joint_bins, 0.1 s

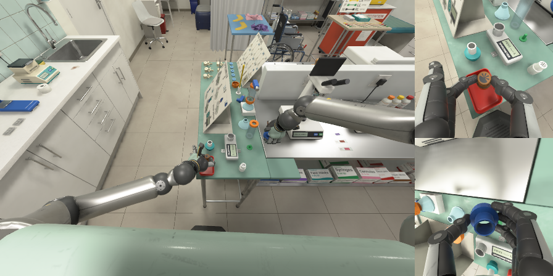R joints 85 49 -110 92 -51 -21 -58, 630 -310 122, 39 -4 -92, -92 -13 -38, 45, tips 0 -31 145, 23 22 146, 0 31 147, -23 21 145. L joints 20 37 -69 118 9 -57 136, 488 22 104, 66 -32 -68, -43 -90 1, 20, tips 0 20 145, 23 -83 144, 0 -17 146, -23 -83 144. Torso joints 892. Base. Camera 128 3 759, 59 2 -81, 4 -100 0

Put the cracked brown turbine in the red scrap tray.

128 128 128 128 128 128 128 61 128 128 128 128 128 128 128 128 128 128 128 128 127 128 125 125 132 132 126 10 128 128 128 128 128 128 128 128 128 128 128 128 128 128 128 128
